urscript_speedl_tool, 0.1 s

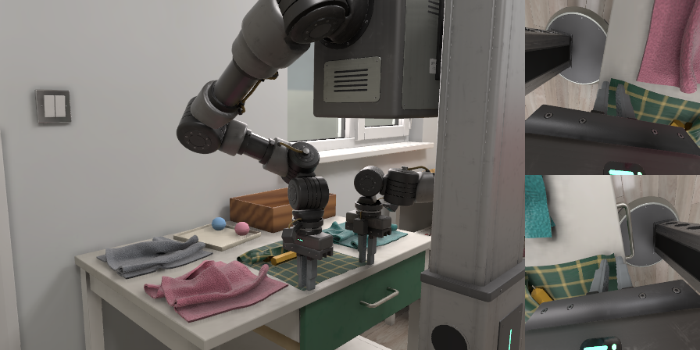R 273 397 1113, -1 100 0, 69 1 -72, 14. L 100 397 954, 0 100 0, -69 0 73, 14. Base. Camera 410, 0 15 99, 100 0 0

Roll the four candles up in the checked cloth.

speedl(in_tool([0.000, 0.000, 0.000, 0.00, 0.00, 0.00]), a=5) # right
rq_move(229) # right
speedl(in_tool([0.000, 0.000, 0.000, 0.00, 0.00, 0.00]), a=5) # left
rq_move(229) # left
set_base([0.000, 0.000, 0.00])
